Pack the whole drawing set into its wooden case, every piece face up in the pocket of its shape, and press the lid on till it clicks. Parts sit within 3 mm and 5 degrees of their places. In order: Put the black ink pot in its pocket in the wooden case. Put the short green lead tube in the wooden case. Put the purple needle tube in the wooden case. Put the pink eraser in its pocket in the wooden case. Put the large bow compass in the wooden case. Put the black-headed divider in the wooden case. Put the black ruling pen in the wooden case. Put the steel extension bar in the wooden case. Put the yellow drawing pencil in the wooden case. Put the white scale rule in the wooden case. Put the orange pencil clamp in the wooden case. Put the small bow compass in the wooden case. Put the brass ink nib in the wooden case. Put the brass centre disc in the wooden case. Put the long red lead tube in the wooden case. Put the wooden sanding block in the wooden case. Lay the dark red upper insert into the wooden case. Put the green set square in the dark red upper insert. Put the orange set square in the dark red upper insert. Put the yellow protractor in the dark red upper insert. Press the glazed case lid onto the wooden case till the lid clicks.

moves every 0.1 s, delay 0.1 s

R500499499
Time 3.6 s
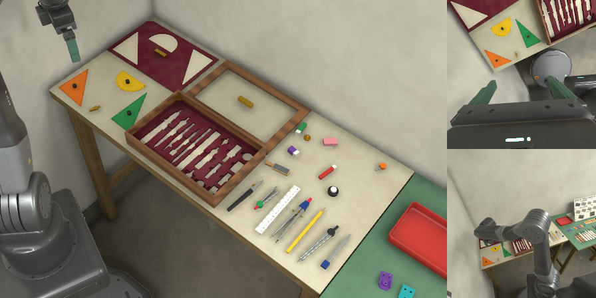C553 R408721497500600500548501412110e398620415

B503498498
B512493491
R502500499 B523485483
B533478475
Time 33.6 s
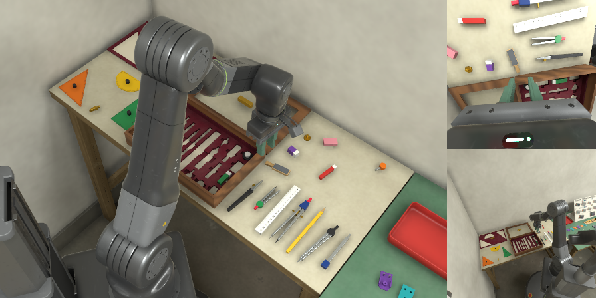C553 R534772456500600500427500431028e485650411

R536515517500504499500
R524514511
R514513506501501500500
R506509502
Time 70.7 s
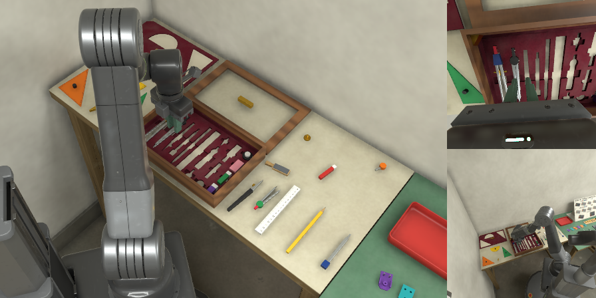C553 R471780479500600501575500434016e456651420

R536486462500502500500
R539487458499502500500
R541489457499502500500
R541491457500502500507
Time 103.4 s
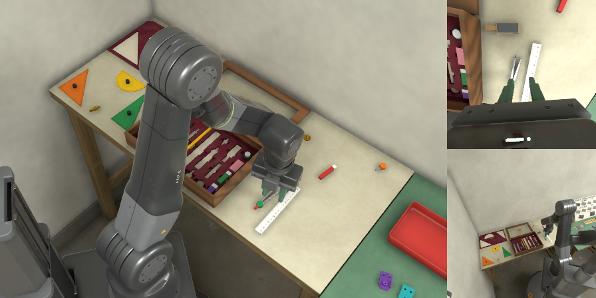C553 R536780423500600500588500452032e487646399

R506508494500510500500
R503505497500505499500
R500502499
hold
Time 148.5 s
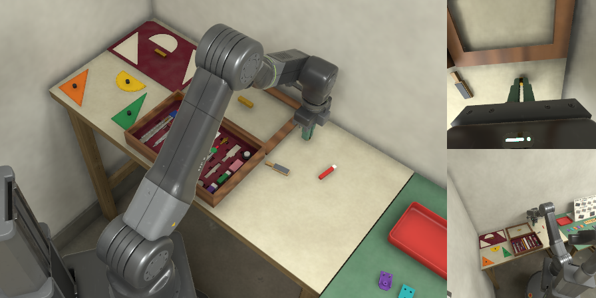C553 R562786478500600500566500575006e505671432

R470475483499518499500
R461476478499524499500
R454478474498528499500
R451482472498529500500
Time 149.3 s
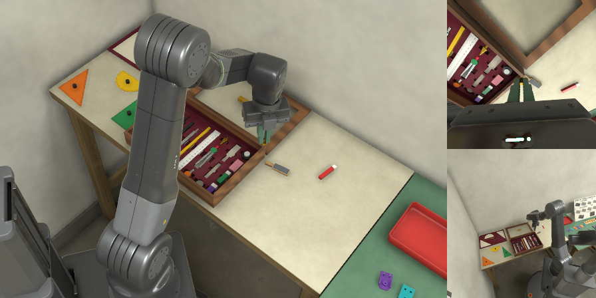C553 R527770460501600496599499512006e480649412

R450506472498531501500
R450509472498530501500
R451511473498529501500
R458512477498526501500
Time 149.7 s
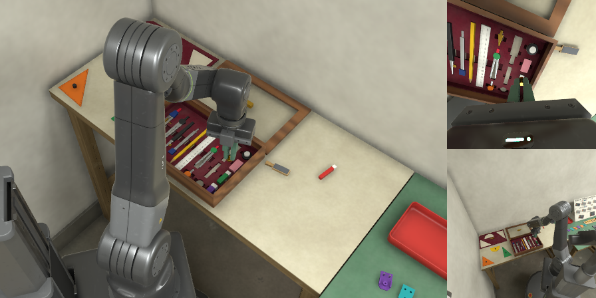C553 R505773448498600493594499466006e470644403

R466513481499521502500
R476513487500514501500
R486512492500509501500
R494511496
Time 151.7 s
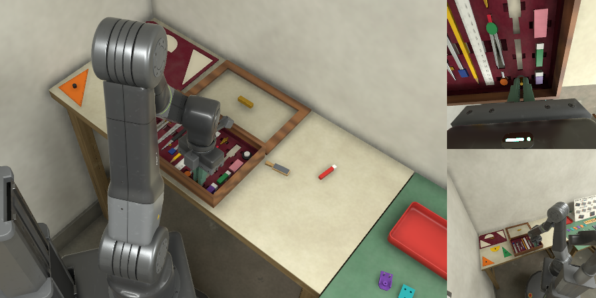C553 R488784439494600492576500435006e466645405

R501503500
hold
hold
R500501499501500499500
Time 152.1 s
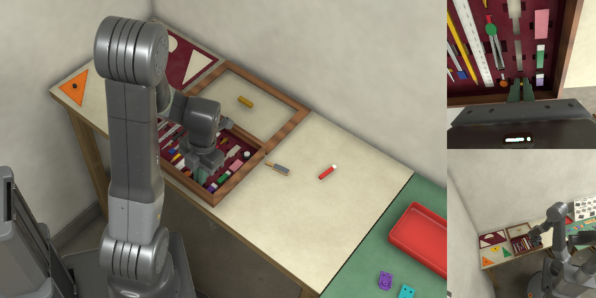C553 R488785439494600492576500435006e467645407

R500503499504500496500
R500505499507500494500
R499505499506500496500
hold
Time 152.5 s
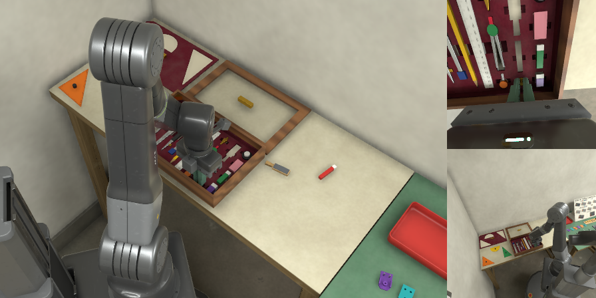C553 R488786439500600499576500435006e465644405

R500501499500500500500
hold
R500500499500500500510
R500500499500500500506
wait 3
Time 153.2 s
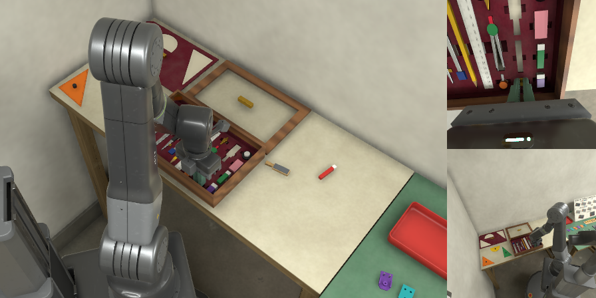C553 R488786439500600500576500435015e465644405

hold
hold
hold
R501491499
R503482499
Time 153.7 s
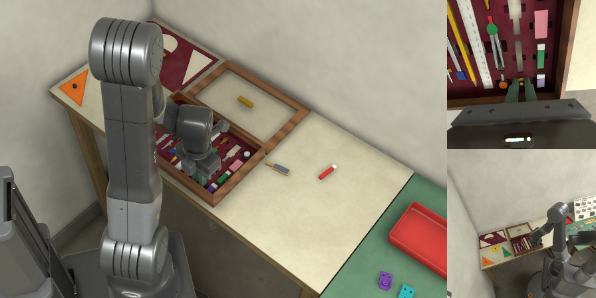C553 R488786439500600500576500435012e465645406

R511477500
R520476502500501500500
R534478504500503500500
R546482505500503500510
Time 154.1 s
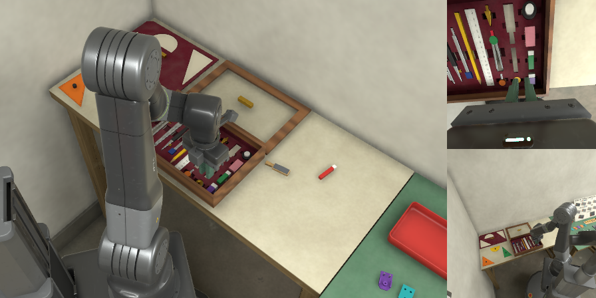C553 R495776440500600500575500434012e465642396

R556489506500503500500
R562495507499504500500
R564501507499504499500
R564505507500504499500
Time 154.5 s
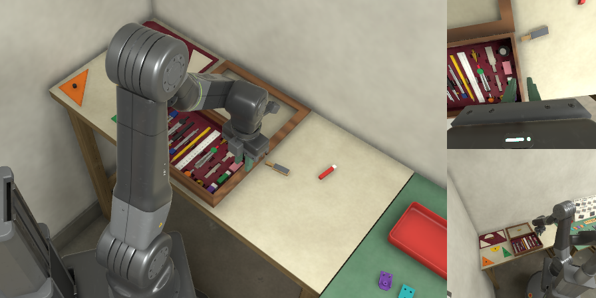C553 R520771443499600500572501430022e474643399

R564508507500504499500
R564510507500504499500
R563512507500503499500
R562513507500503499500
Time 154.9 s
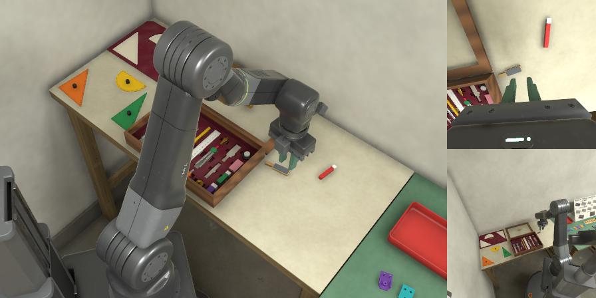C553 R548775446500600500568500426022e491651408

R554513506500503499500
R543513505500503499500
R529512503
R518510502500501500500
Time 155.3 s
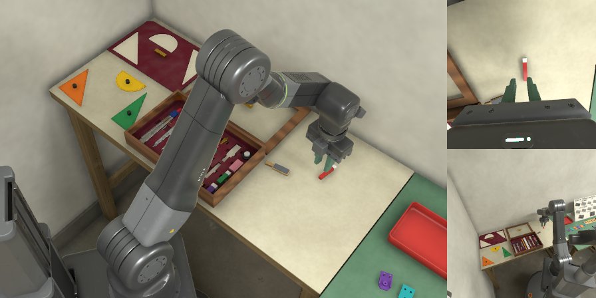C553 R570781448500600500564500424022e507661415

R508506501
R501503500
hold
R499500499
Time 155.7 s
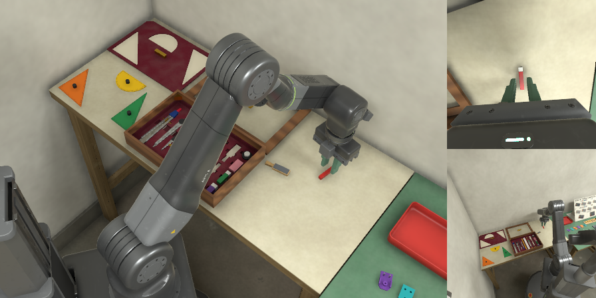C553 R573783449499600500564500423022e511664417

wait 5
R499499499
hold
hold
R499504499501501499500
R499510499
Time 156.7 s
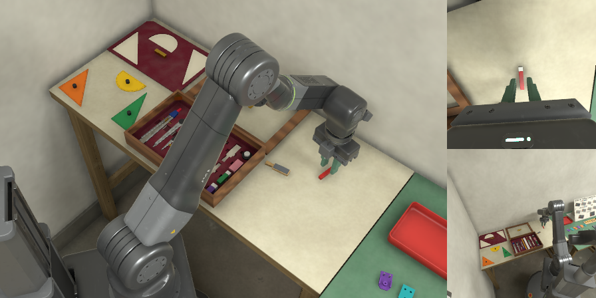C553 R573784449500600500564500423022e511664417

R499511500500501500500
R500508500
R500503499
hold
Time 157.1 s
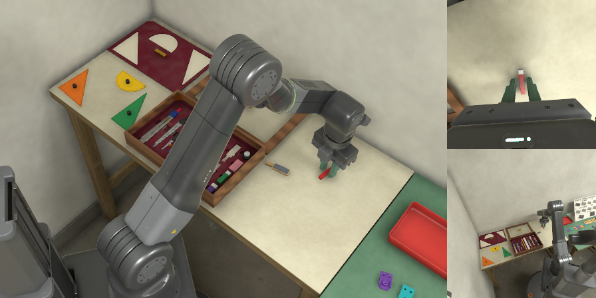C553 R573788449500600500563500422022e513666418

R499499499
R499499499500500500478
hold
hold
hold
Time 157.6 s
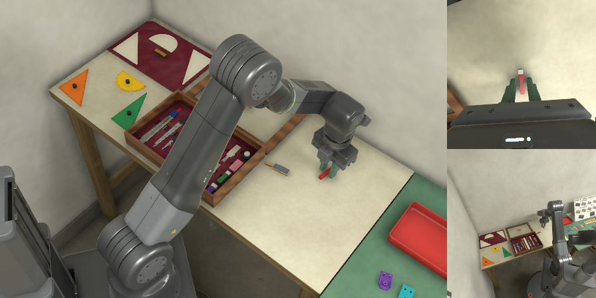C553 R573788449500600500563500422019e513666418

hold
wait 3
R494490499500499500500
R486481499
R474477499500498500500
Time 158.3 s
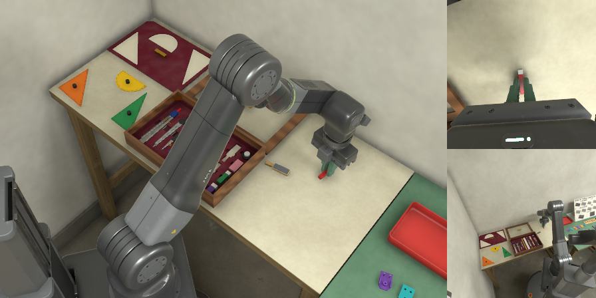C553 R572787449500600500563500423009e511665417

R464478499500498501500
R452479499499497501500
R444481499499496501500
R440483499499496501500
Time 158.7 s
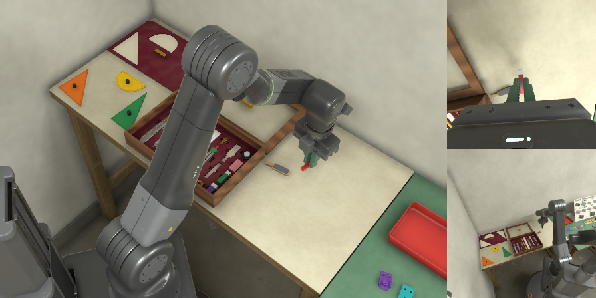C553 R557777449500600499566500425009e499656413

R439485499499496502500
R439489499499496502500
R439494499499496502500
R439500499499496502500
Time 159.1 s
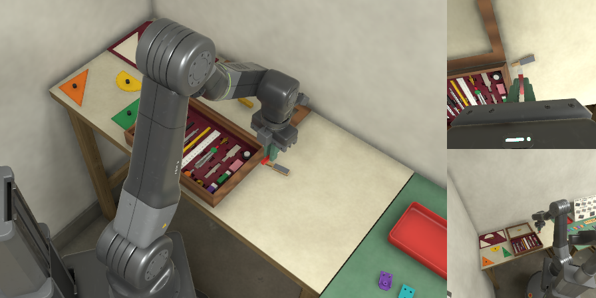C553 R530771449499600498570499429009e482647406

R441506499499496501500
R449511499500496501500
R458515499500497502500
R472516499
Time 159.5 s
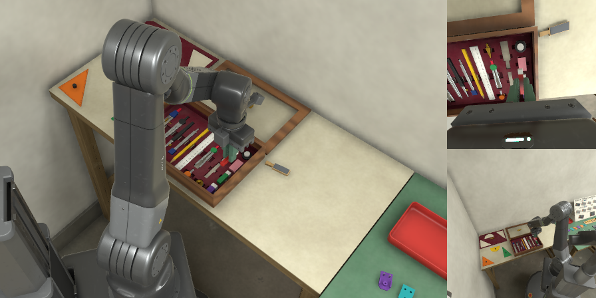C553 R505773449498600496575499434009e470644403

R483517500500499501500
R492516500
R498514499
R500509499
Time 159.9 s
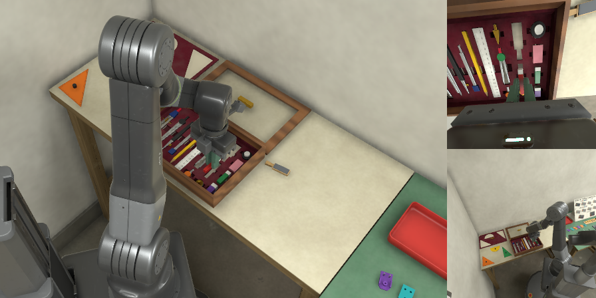C553 R496781449496600496576500435009e469646408

R500505500
R500502499
hold
hold
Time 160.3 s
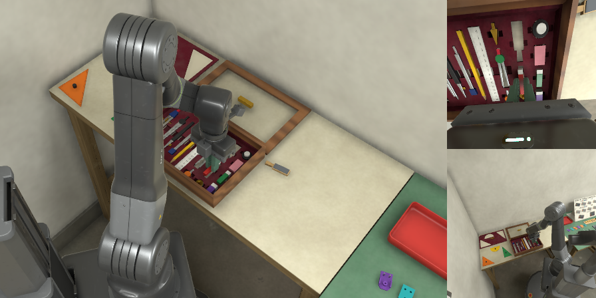C553 R496783449496600496576500435009e470647410

hold
hold
hold
R501500500
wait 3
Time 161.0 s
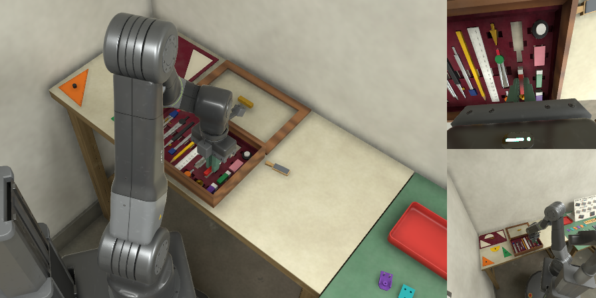C553 R497784449496600496576500435009e470647411

R500501499
R500502499
R501503500
R501504500
R501505500502500498500
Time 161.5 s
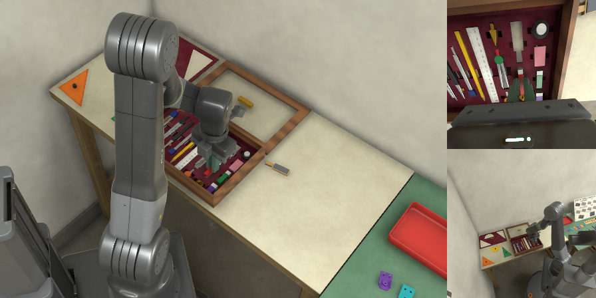C553 R497785449496600496576500435009e470647412

R500504499504500496500
R499502499504500497500
hold
hold
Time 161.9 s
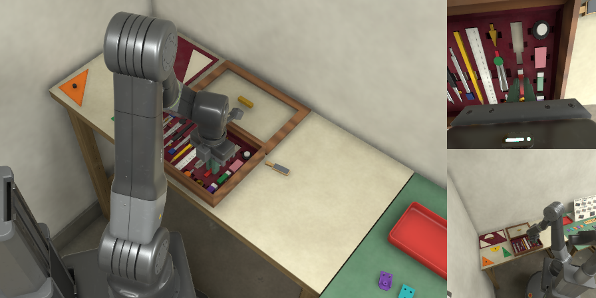C553 R497786449500600500576500435009e469647412

R500500499499500500510
R500500499500500500505
hold
hold
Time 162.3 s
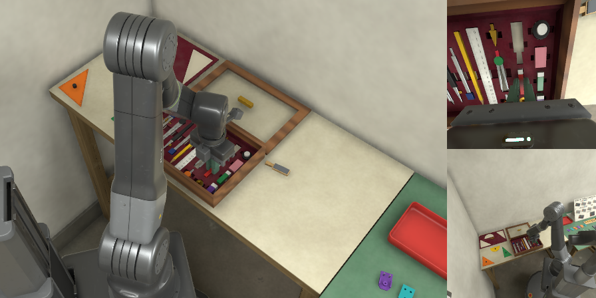C553 R497786449500600500576500435009e469647412

hold
hold
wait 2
R501494499
R502486499500502500500
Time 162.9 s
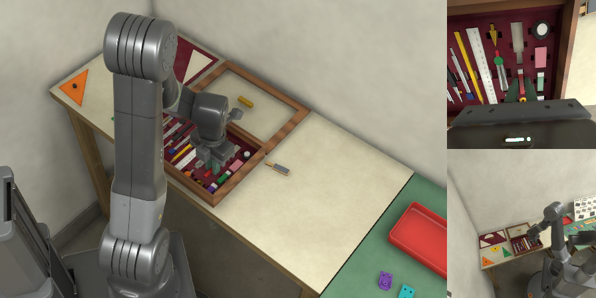C553 R497786449500600500576500435014e469647412

R507480500500506500500
R513478500500511500500
R521479501500519500500
R528480501500526500516
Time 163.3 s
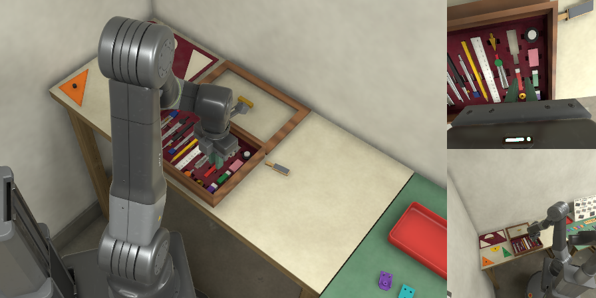C553 R500779449500600500570500428014e469645405

R535484502500532500500
R539488502500535500500
R540494502500536499500
R539499502500536499500
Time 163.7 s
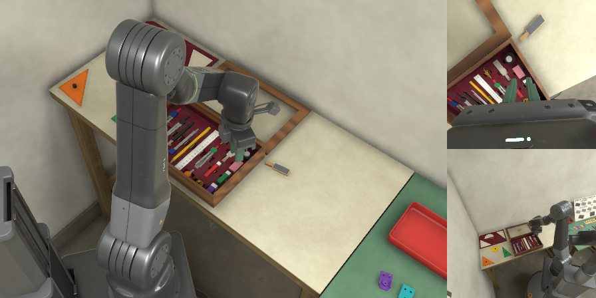C553 R515772450499600500530501405030e474645403

R539505502500536500500
R538509502500535500500
R533514501499531499500
R526517500500525499500
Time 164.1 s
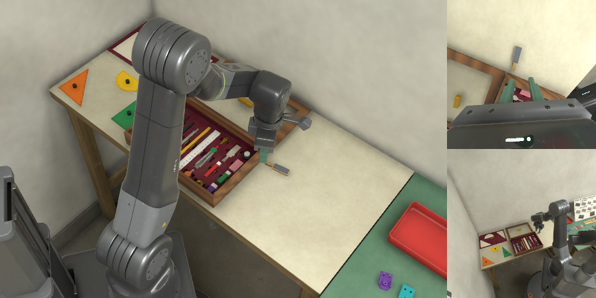C553 R532773451499600500475500403030e484649408

R518518500500517499500
R511517500500510499500
R504513500
R500507500
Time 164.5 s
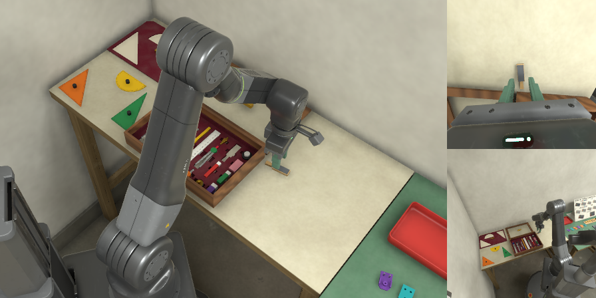C553 R541781452500600500449500414030e492654414

R499502499
hold
hold
hold
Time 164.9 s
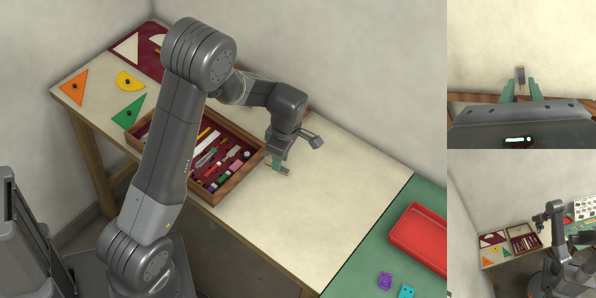C553 R541783452500600500448500414030e492655416

R499506499
R499511499
R499511500500501500500
R499508500
R500504499
